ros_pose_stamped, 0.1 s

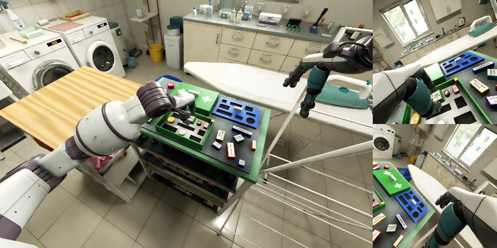R 606 -282 277, 0 0 -100, 100 0 0, 119, tips 21 -14 152, 30 130 154, 6 130 155. L 635 58 93, 11 -18 -98, -95 26 -15, 12, tips 21 -35 153, 23 -80 155, 9 -55 80. Camera 194 11 574, 64 9 -77, 14 -99 0
right_pose: {position: {x: 0.6058, y: -0.2823, z: 0.2768}, orientation: {x: 0.707, y: 0.707, z: 0.000, w: 0.000}}
right_gripper: {position: 0.1190}
right_thumb: {thumb_x: 0.0213, thumb_y: -0.0136, thumb_z: 0.1519}
right_index: {index_x: 0.0300, index_y: 0.1296, index_z: 0.1536}
right_middle: {middle_x: 0.0057, middle_y: 0.1302, middle_z: 0.1545}
left_pose: {position: {x: 0.6352, y: 0.0582, z: 0.0926}, orientation: {x: 0.597, y: -0.795, z: 0.105, w: 0.013}}
left_gripper: {position: 0.0118}
left_thumb: {thumb_x: 0.0212, thumb_y: -0.0355, thumb_z: 0.1531}
left_index: {index_x: 0.0235, index_y: -0.0804, index_z: 0.1548}
left_middle: {middle_x: 0.0089, middle_y: -0.0550, middle_z: 0.0795}

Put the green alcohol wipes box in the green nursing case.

right_pose: {position: {x: 0.6059, y: -0.2822, z: 0.2767}, orientation: {x: 0.707, y: 0.707, z: 0.000, w: 0.001}}
left_pose: {position: {x: 0.6131, y: 0.0223, z: 0.0797}, orientation: {x: 0.604, y: -0.788, z: 0.117, w: 0.018}}
left_gripper: {position: 0.0000}
left_thumb: {thumb_x: 0.0222, thumb_y: -0.0463, thumb_z: 0.1504}
left_index: {index_x: 0.0251, index_y: -0.0688, index_z: 0.1519}
left_middle: {middle_x: 0.0089, middle_y: -0.0551, middle_z: 0.0794}
